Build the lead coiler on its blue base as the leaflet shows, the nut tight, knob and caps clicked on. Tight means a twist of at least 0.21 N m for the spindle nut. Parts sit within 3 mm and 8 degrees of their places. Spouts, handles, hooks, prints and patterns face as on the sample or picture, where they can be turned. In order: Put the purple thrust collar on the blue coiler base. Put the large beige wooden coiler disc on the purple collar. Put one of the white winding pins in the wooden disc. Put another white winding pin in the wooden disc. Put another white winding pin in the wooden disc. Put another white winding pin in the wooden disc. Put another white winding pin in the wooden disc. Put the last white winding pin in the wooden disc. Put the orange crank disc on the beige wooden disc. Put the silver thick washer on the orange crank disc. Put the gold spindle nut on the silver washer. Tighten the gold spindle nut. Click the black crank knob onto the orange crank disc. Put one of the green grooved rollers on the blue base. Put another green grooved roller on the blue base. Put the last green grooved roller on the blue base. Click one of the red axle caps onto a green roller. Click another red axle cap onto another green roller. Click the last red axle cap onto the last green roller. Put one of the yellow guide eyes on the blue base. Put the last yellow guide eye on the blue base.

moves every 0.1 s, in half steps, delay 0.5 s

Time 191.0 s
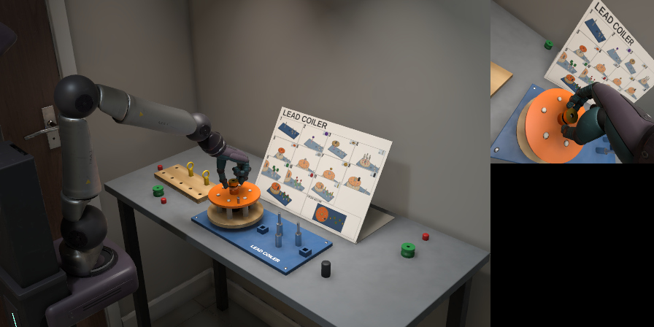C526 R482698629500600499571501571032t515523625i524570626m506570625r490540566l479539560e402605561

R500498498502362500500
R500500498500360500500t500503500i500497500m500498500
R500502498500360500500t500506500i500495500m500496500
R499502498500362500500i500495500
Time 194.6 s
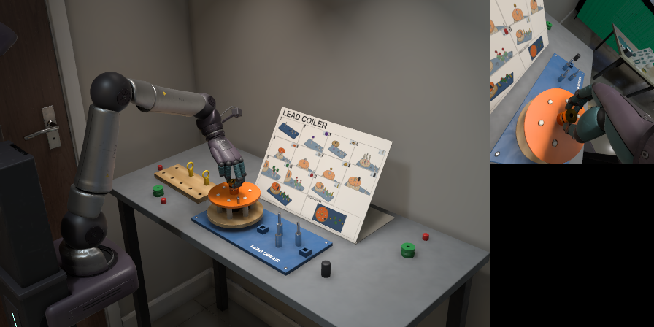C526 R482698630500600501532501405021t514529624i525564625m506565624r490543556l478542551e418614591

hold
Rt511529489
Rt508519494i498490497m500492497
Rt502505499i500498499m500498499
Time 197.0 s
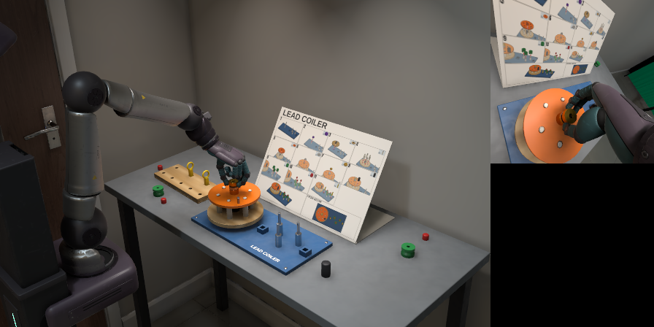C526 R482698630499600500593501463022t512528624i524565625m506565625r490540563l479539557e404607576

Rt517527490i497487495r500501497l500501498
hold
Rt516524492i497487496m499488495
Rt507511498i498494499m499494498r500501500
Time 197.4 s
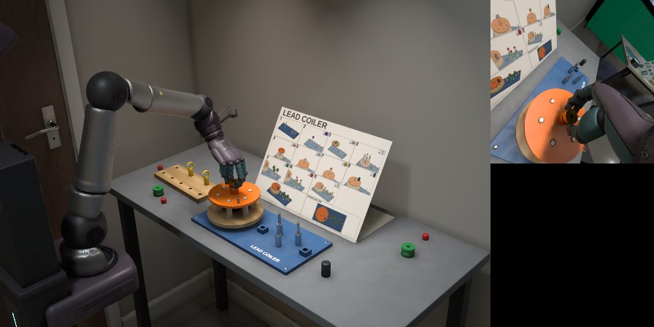C526 R482698630500600500560500420020t507529623i525563625m507565625r490540560l479540554e413611586

Rt499499500i500501500m500501500r500500501l500499501
Rt499497500i500502500m500503500
Rt500496500i500504500m500505500
R499498498t504492500i500508500m500508500r500500502l500500502
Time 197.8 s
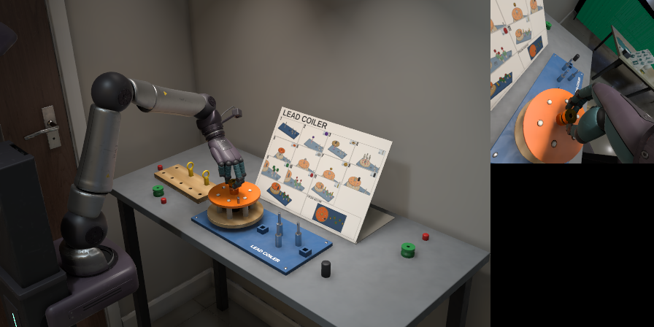C526 R482698629500600500558500419020t508530623i525564625m507564625r490541557l478541552e414611586

Rt506493501i500506500m500506500r500498503
Rt506496501m500503500r500498503
Rt505500500i499500500r500498503l501500502
R500498498502468500500t503501500r500500502
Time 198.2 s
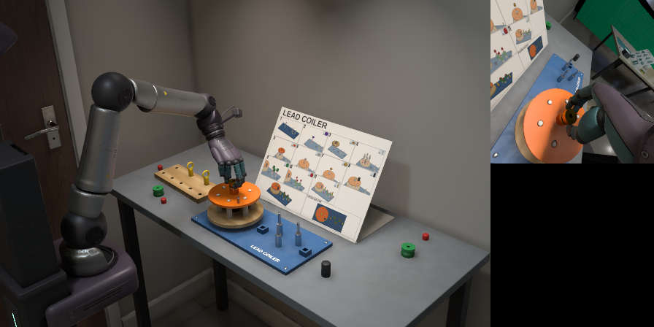C526 R482698630500600500558500419026t507527623i524567625m507568625r490541558l478540553e414611586

R500498498502426500500t502504500i500497500m499498500r500501504l501499504
R499498498500418500500t501505500i500495500m499496500
R497498497500442498500i500495500m500496500r500501503
Rt500504500i500495500m500496500l500500501
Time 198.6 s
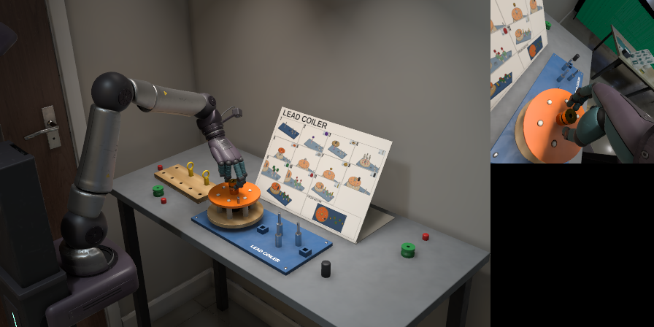C526 R482698629499600500558500419037t514521624i524573625m507573625r490539562l478540556e414611586

Rt500503500i500495500m500496500
Rt500501500i500494500m500496500
R499498498500500500500t500498500i500499500m500496500
Rt500502500i499497499m500499500
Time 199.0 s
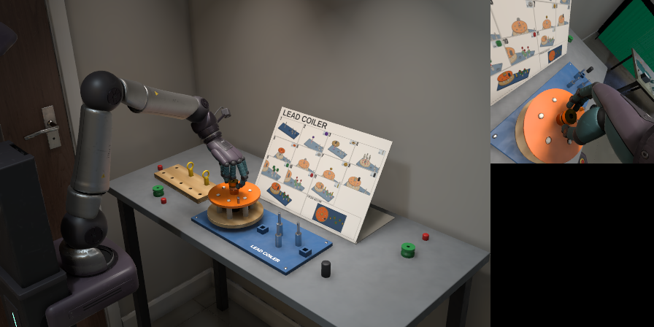C526 R482698629499600500585500447028t515525624i524568626m506569625r490540566l479539559e408608580

Rt501514497i499493498m500496498r500500498l500500499
Rt502524493i498487496m500491496r500500497l501500497
Rt503528490i498484495m499487495
R500500498500504500500m499487495r500500497
R500500498500510500500i497483495r500500497l501500497
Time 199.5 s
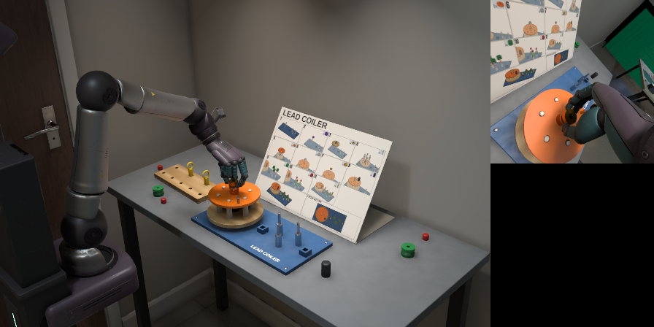C526 R482698629500600500585500448025t515525624i524565626m506566625r490540566l479539559e407608579

R500500498500526500500t502519494i498487496m500491496
R499500498500544500500i498488496m500491497r500500497
R499500498500558500500t504521493i498487496m500490496r500500497l500500498
R499500498500566500500t505525492i497486496m500488496
R499498496500568500500t508527491i497485495m500487495r500501498l500501498
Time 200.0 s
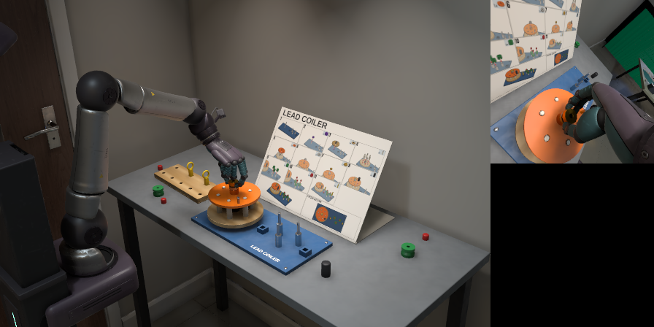C526 R482698630500600500585500447022t515528624i524564626m506565625r490540563l479539556e408608579

R499498496500568500500t510527490r500501498
R497500495500552500500t512527491m499486494l500501499
R497500495500532502500t514527490r499501499l500501499
R495498495
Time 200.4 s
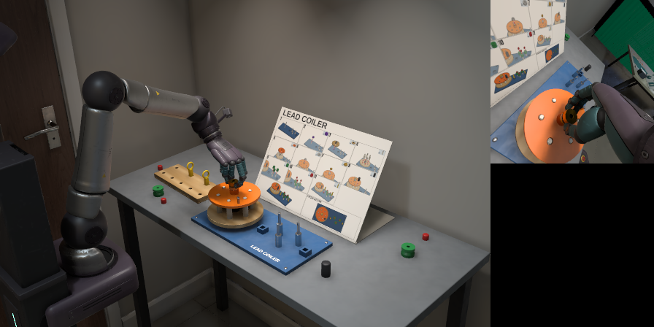C526 R482698630500600500566500425021t510528624i525563626m506566625r491540559l479539553e412610585

hold
Rt514527490m499485494r500501499l500501499
hold
Rt509519495i497490497m499490496
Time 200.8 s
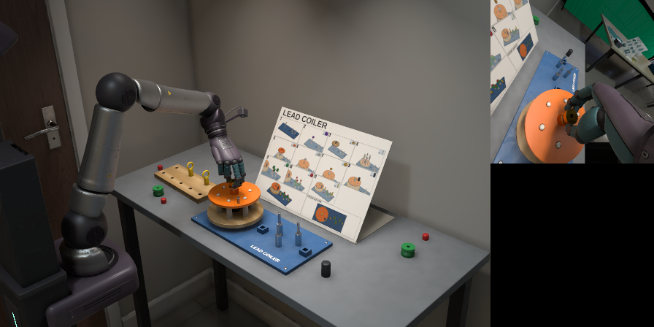C526 R483698630500600500540500408020t509529624i526561625m507566625r490541557l479540552e417613590

Rt501505499i499497499m499498499r500500501l500499501
Rt499499500i500501500m500502500r500499501
Rt499497500i500503500m500504500
Rt500494499i500508499m500507500r500499501
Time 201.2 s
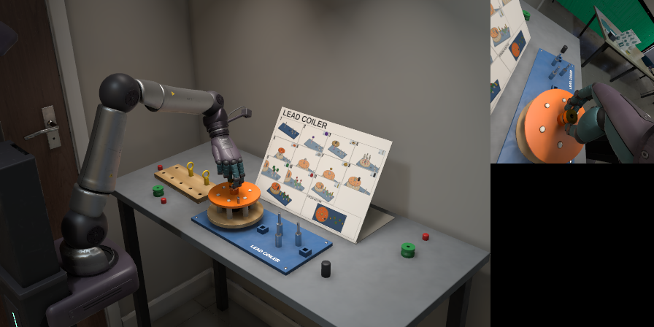C526 R482698630500600500539500408021t511529624i526562625m507566625r490542556l478541551e417613591

Rt502490500i499512499m500509500r500498503l501498502
R500500498t504493500i498510499m500505500r500499506l501499505
Rt504497501i498504500r500500504
R500494498t503501500i498498500m500498500r500500503l500500503
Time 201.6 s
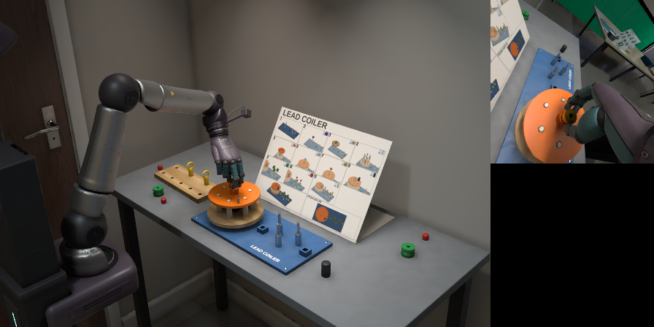C526 R482698629499600500538500408027t510526624i526566626m507569625r490541557l478541552e417613591

R500478498r500500502l500500502
R507462489r500500502l500500502
R524456467t500501500r500500502
R545462439r500500502l500500502
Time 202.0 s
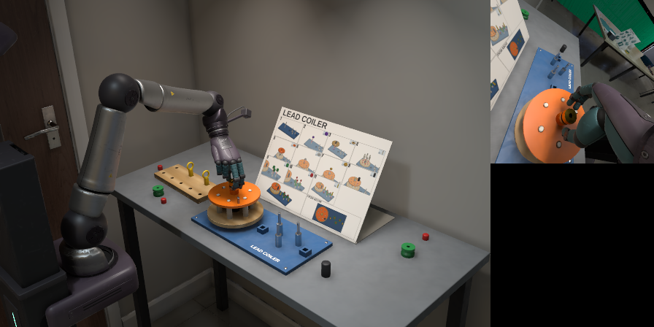C526 R482698629499600500538500408042t514518624i524576625m507575625r490540562l479539556e417613591

R565480415e508494465
R577498399r500501501
R583510392
R585514390
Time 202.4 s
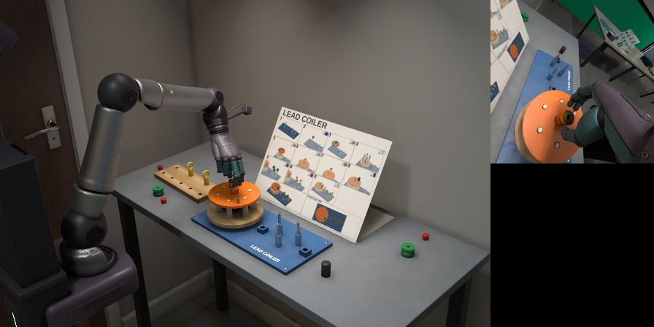C526 R483693628499600500538500408039t515520624i524573625m507573625r490540564l479539558e416613589

R585514390
R585514390500500498500
R585514390
R585512390
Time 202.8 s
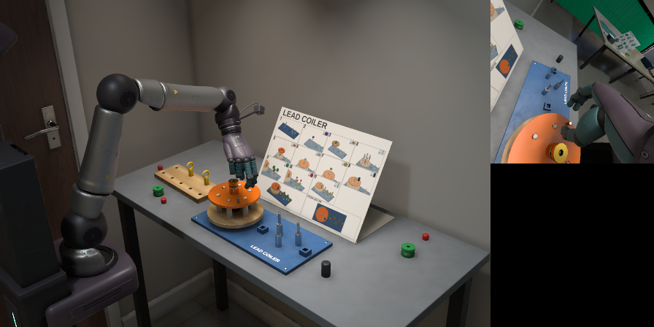C526 R497692611499600500538500408038t515520624i524573625m507573625r490540566l478539559e418612584

R583514390
R583514390e551522475
R583514390e554524471
R585514390e558528470
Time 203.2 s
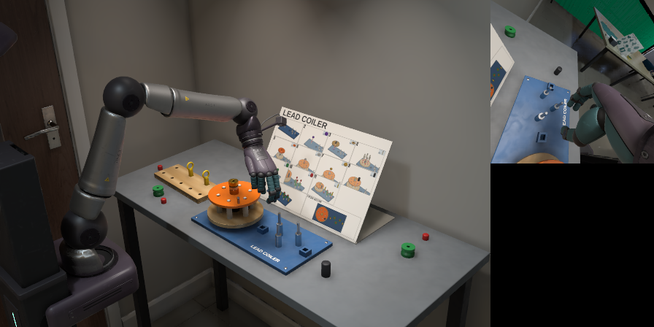C526 R512694594499600500538500408038t515520624i524573625m507573625r490540566l478539559e423613581

R585516392e560534471
R579526399
R562556418
R542582442
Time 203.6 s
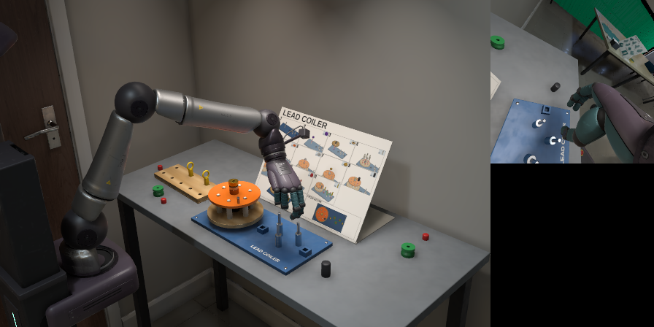C526 R524697578499600500538500408038t515520624i524573625m507573625r490540566l478539559e431617578

R522588468
R509570486
R501540494
R498518500
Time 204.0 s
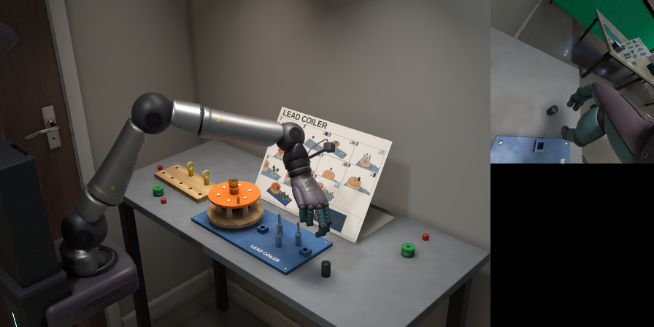C526 R538701562499600500538501408038t515520624i524573625m507573625r490540566l478539559e441623573

hold
hold
R498498500
hold
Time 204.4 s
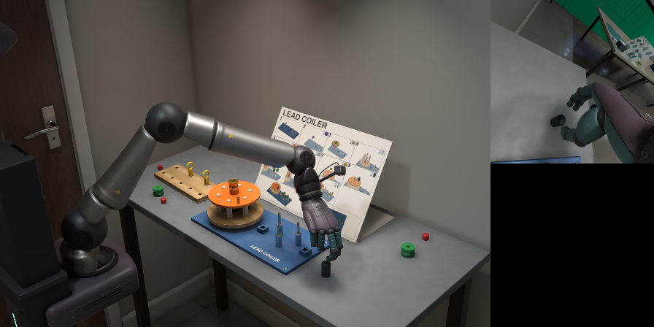C526 R541714557500600500538500408038t515520624i524573625m507573625r490540566l478539559e447627573

R498510500
R498528500t500501500i500499500m500498500
R498544500t500504500i500496500m500495500
R498546500
R498534500t500504500m500495500
Rt500503500i500497500m500495500
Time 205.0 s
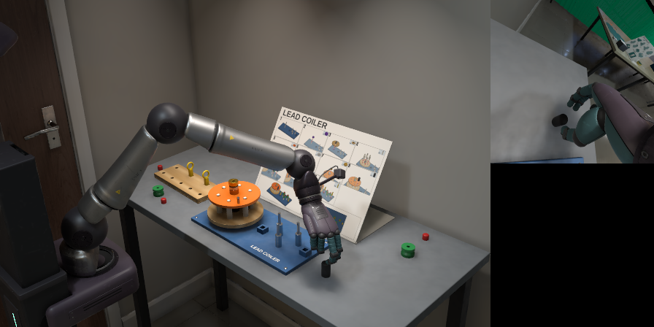C526 R541715558500600500538500408038t515520624i524573625m507573625r490540566l478539559e447627573

Rt500503500i500497500m500495500
Rt500503500i500497500m500495500
Rt500503500i500497500m500495500
Rt500504500i500497500m500495500
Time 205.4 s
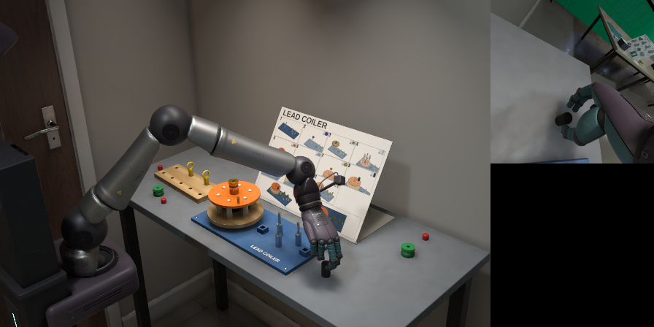C526 R541721558500600500538500408031t515523624i524570625m507569625r490540566l478539559e449630574

Rt500501500i500497500m500499500
Rt500499500i500497500
Ri500497500
Ri500497500
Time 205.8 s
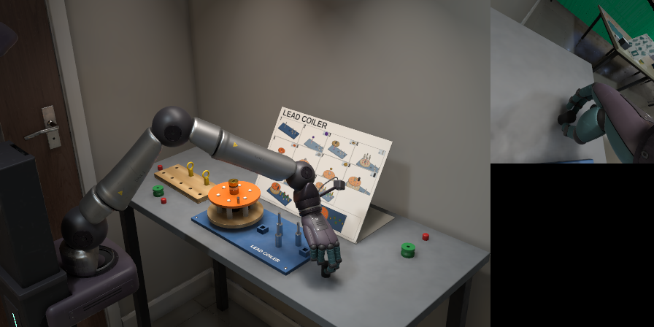C526 R541723558500600500538500408022t515527624i524566625m507562625r490540566l478539559e450630574

Rt500503499i500501500m500498499
Rt500509498i500499499m499496498r500500499l501500499
Rt501514497i499497499m499493498r500500497l501500497
Rt501514497i499495499m499492497
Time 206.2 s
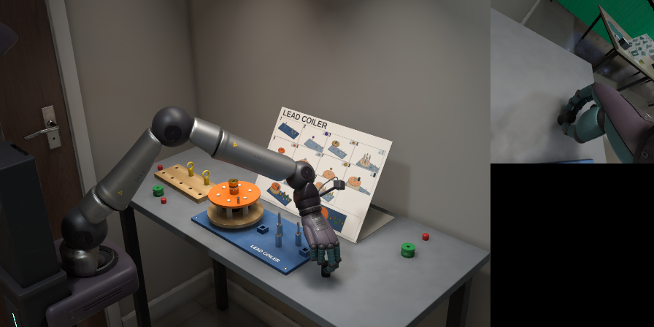C526 R541723558500600500538500408021t515526624i524562625m507562626r490540566l478539559e450630574

R498496500r500500497
Ri499493498m500491496r500500497l500500498
Rt500512497l500500498
Ri499494498r500500497l501501498
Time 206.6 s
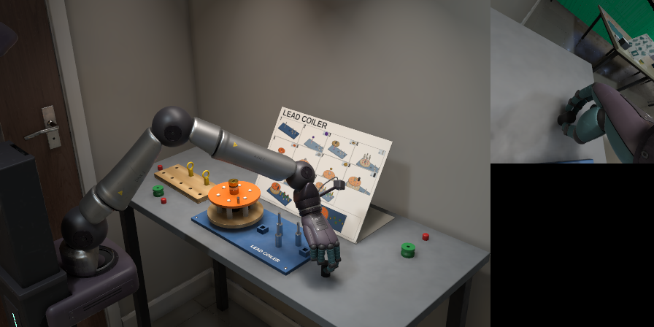C526 R541723558500600500538500408019t515528624i524562625m506561625r490540565l479539559e450630574

Rm500492497r500500497l501501498
hold
Rt500513496r499501497l500500498
R498488500500498500500
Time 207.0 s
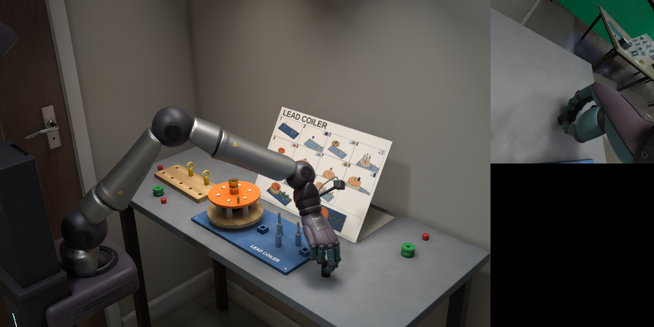C526 R541723558500600500538500408017t515529624i523561625m506560625r490540561l479539555e450630574

R498472501500496500500
R493452504500486500500r500501499l500501499
R485438511500474500500e459460482
R472428524500462500500e439446480
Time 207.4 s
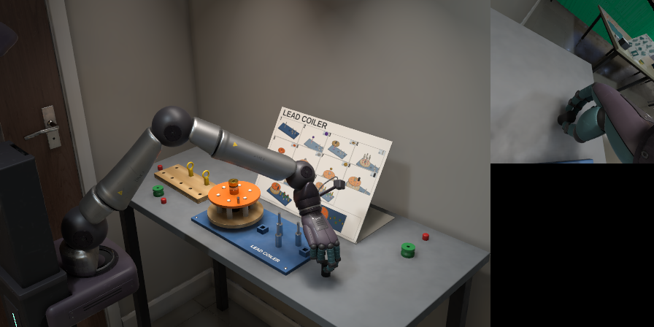C526 R541723558500600500538500408017t515529624i523561625m507560625r490540558l479540553e450630574

R458424539500456500500r500501499l500501499e424440480
R441426560500454500500e411438487
R427430575500454500500
R416438585500458500500
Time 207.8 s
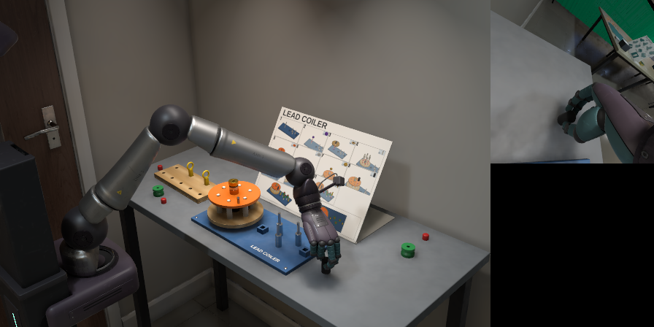C526 R541717558500600500544500410017t515529624i523561625m507560625r490541557l479541552e446627573

R409444592500462500500
R406452593500466500500
R406458595500466500500
R406464595502468500500
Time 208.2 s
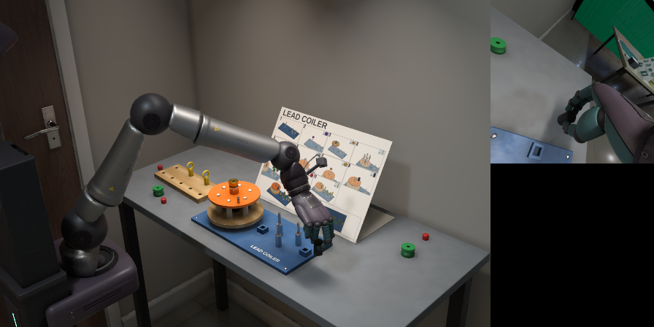C526 R534706565500600500563500422017t515529624i523561625m507560625r490542556l478542551e432616571

R406466595502470500500
R404468595502472500500
R404468595500472500500
R406472595500466500500
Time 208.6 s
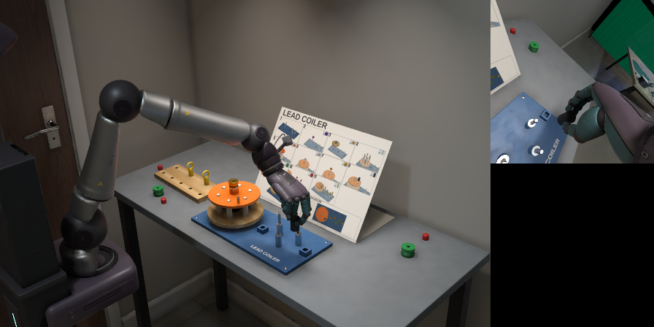C526 R519697580500600500578500438017t515529624i523561625m507560625r490542556l478542551e416609570

R409478592500462502500
R423488576500458502500
R441498558500456500500
R463512537502464500500
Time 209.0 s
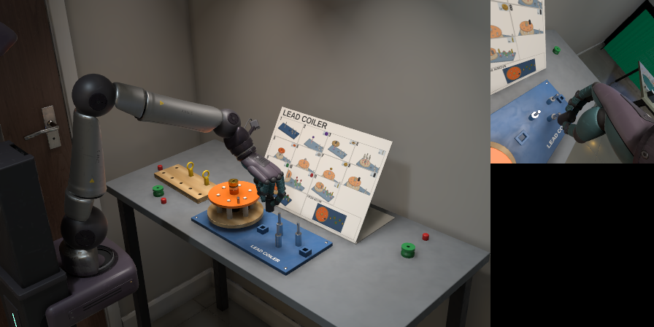C526 R501691598501600500589500454017t515529624i523561625m507560625r490542556l478542551e403606569

R481522518502474500500
R492522506
R498516500
hold
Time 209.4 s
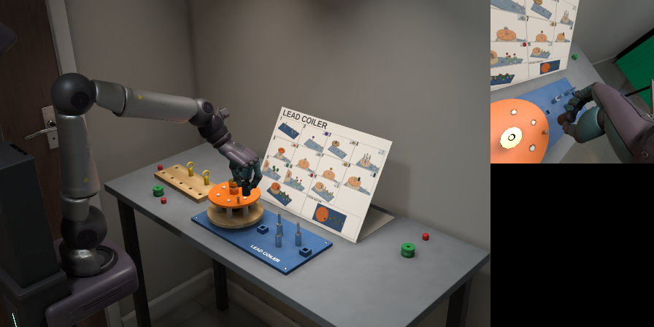C526 R488688611500600499597500476017t515529624i523561625m507560625r490542556l478542551e393605567

hold
hold
hold
hold
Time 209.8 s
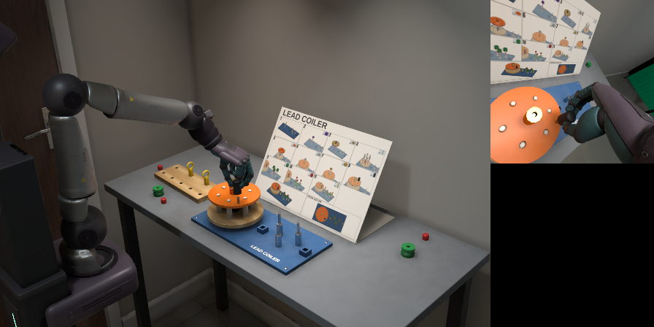C526 R485691614500600500599500487017t515529624i523561625m507560625r490542556l478542551e392605566

hold
R500498498
Rt499513497r499501500
hold
R500500498
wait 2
R500502498498500500500
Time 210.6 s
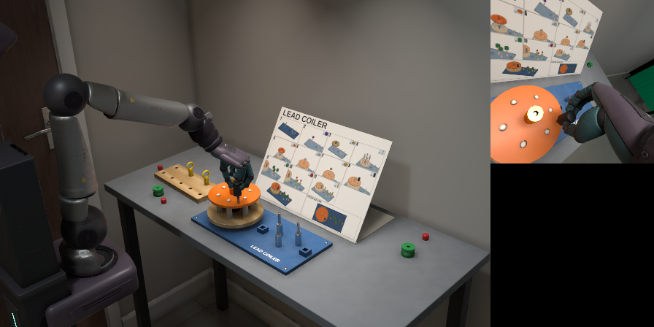C526 R485692614500600500599500487017t515529624i523561625m507560625r490542556l478542551e392605566

R499506498497498497500
R498512500
R498518500
R499522498
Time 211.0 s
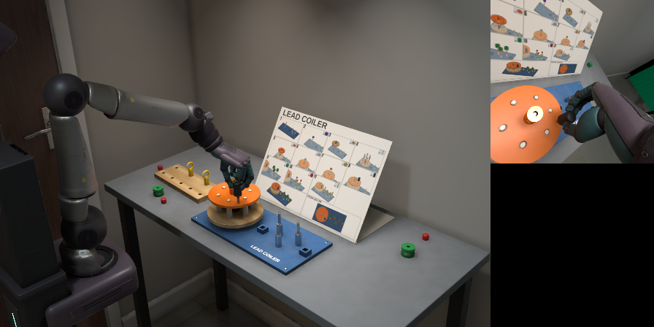C526 R486692614500600500599500487017t514529624i523561625m507560625r489543556l478542551e392605566

R500526498
R500524498
R500520498
R499512498
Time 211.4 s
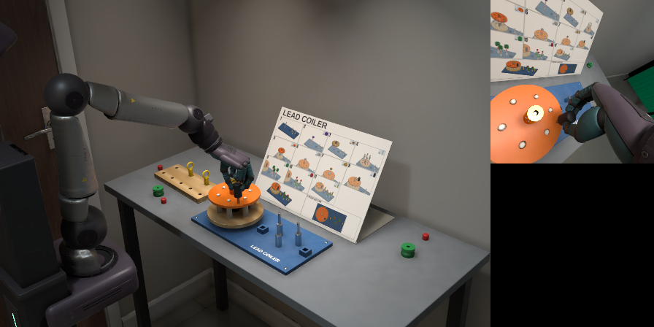C526 R486694614501600499599499488017t514529624i523561625m507560625r489543556l478542551e393605566

R499506498
hold
hold
R499506498t502522492i499491497m499488494l500499501
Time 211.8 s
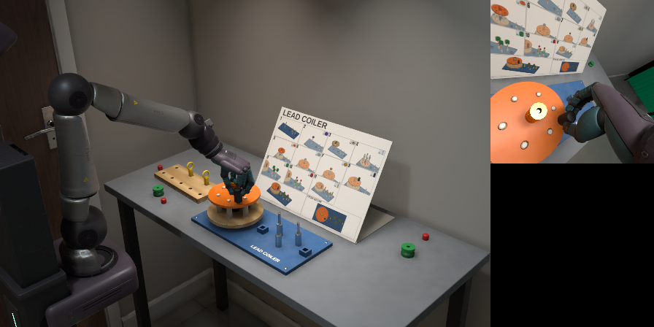C526 R486698614501600499599498488017t514529624i523561625m507560625r489543556l478542551e395605567

R499514498t504532487i498486495m499483491
R498520500t504532486
R498524500t504532486i498485494m498482491l501500500
R496530501
R496534499t505532486m498483492
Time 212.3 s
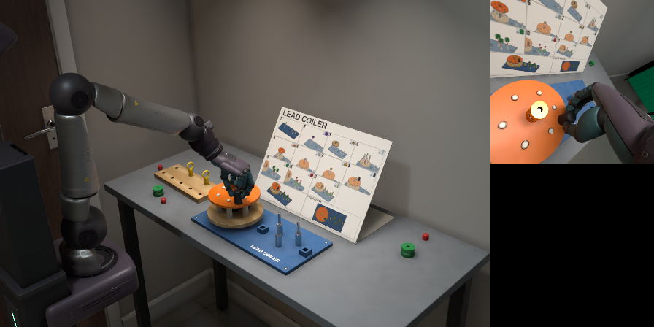C526 R486699614501600499599498488017t514529624i523561625m507560625r489543556l478542551e395605567

hold
R499530498
hold
hold
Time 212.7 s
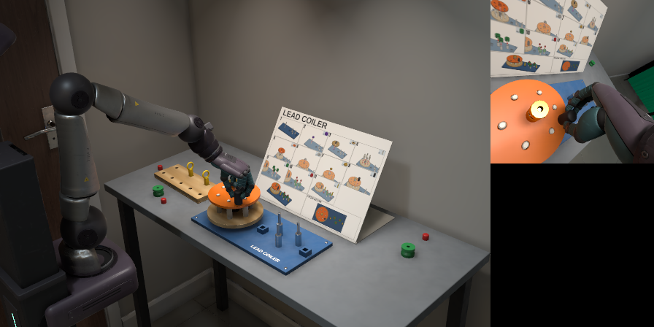C526 R485700614502600499599498488013t513532623i525560624m503559625r489543556l478541551e396605568

hold
R500514498
R501500496
R501492496
R500488498
R500488498
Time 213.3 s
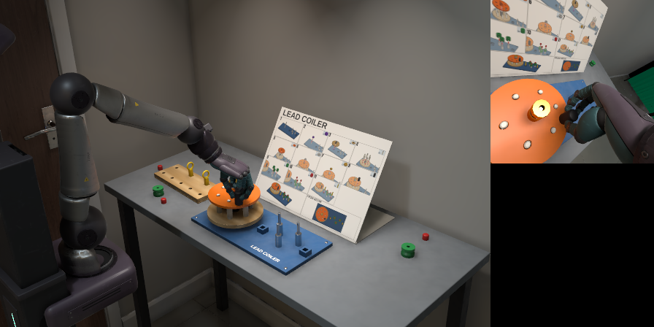C526 R485700614503600499599497488013t513533622i525560624m503560625r489543556l478541551e396605568

hold
hold
hold
Rt502516495i498493498m502491497
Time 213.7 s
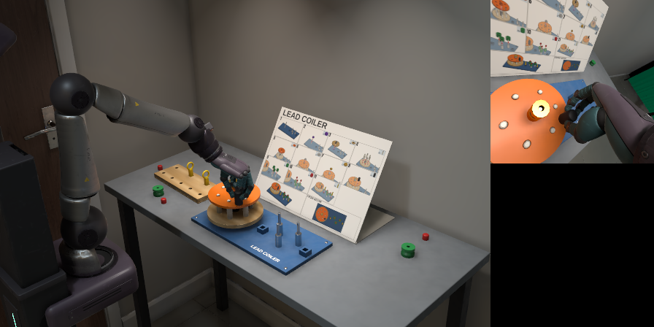C526 R485699614501600499599499488013t514532623i525560625m503560625r489543556l478541551e396605568

R501494496500502500500t499500500i500499500m500499500
R500480498t500498500i500502500m499502500
R500464500500500500500t500500499i500500499m499500499
R498456510498490500500t500500499i500502499m500502499
R496460526494478501500t500498500i500504500m500504500
R492470562492468500500t500485501i500516501m500518501r500498503l500499502
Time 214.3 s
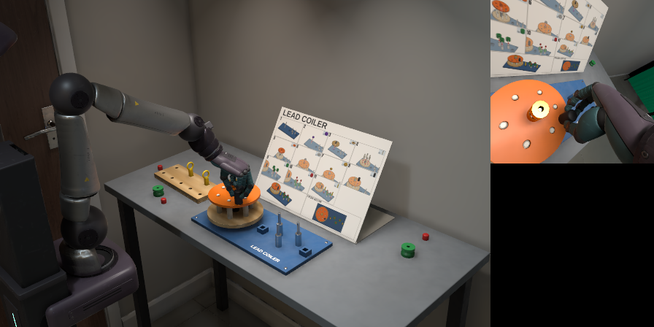C526 R485699614501600499599499488014t514531623i525561625m503560625r489543556l478541551e395605567

R488480598489462502500t501485501i499515501m502517500r501497504l501498505
R484490623492464500500t501488501m503512500r501498506l500499504
R483498636492468500500i498505500m503504500e564510533
R482504640494474501500i499502500m502501500l500500502
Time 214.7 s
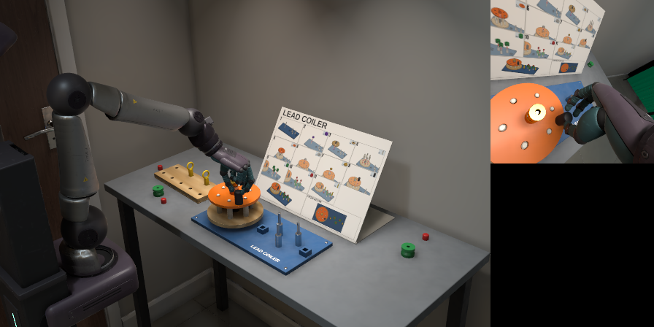C526 R486693615502600498599498490017t514530623i526562624m503561625r489543556l478541551e393605566

R484506640496476499500r500500502
R486506640496474499500r500500502
R490508639494472499500l500500502
R496508639492468498500r500500502
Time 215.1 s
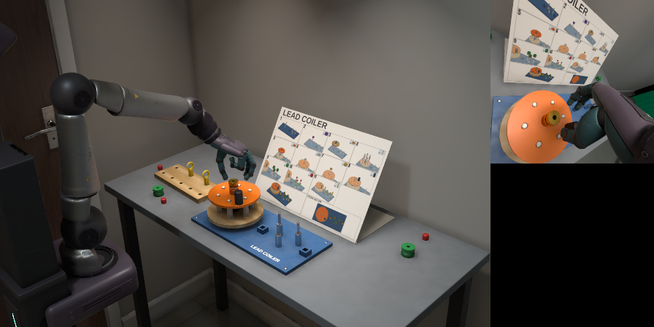C526 R483690633502600492599499512049t514515624i524578625m505579625r490540562l478540556e399605570

R507510637492466498500
R522508635493462496500r500500502l501499501
R538510630493460496500
R558510620493458494500e579568574
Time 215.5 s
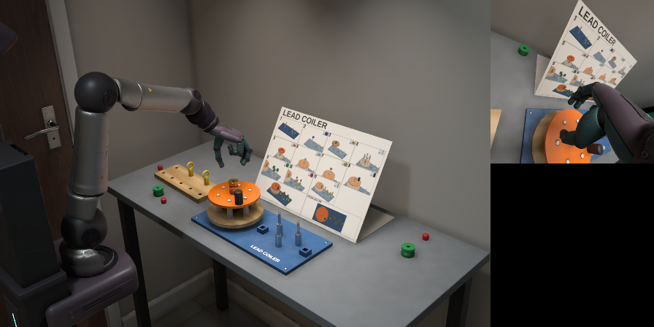C526 R481691657504599489596499527050t514514624i524579625m506579625r490540564l478540557e411609580

R577510608493456494500
R598510593494458492500
R611514579494458492500
R614528568494458492500
